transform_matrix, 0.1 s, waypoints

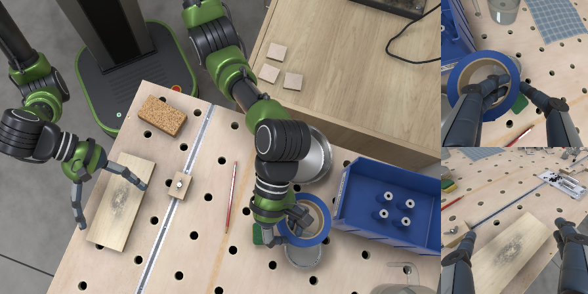R 654 -142 85, 78 5 -63, 14 -99 9, 126, tips 0 -75 146, 12 74 147, -12 74 147. L 875 171 117, 56 14 -82, 37 -92 10, 12, tips 0 14 145, 12 -15 147, -12 -16 147. Camera 842 38 930, -23 10 -97, 42 91 -1
right matrix: 0.615 0.136 0.777 0.654 0.154 -0.987 0.051 -0.142 0.773 0.088 -0.628 0.085; gripper: 0.126; thumb: 0.000 -0.075 0.146; index: 0.012 0.074 0.147; middle: -0.012 0.074 0.147
left matrix: 0.741 0.373 0.559 0.875 0.359 -0.923 0.140 0.171 0.568 0.097 -0.817 0.117; gripper: 0.012; thumb: 0.000 0.014 0.145; index: 0.012 -0.015 0.147; middle: -0.012 -0.016 0.147

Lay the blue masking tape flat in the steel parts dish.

right matrix: 0.615 0.136 0.776 0.654 0.154 -0.987 0.051 -0.142 0.773 0.088 -0.628 0.086
left matrix: 0.717 0.425 0.553 0.796 0.410 -0.898 0.159 0.218 0.564 0.112 -0.818 0.122; gripper: 0.000; thumb: 0.000 -0.005 0.136; index: 0.012 0.004 0.139; middle: -0.012 0.002 0.140
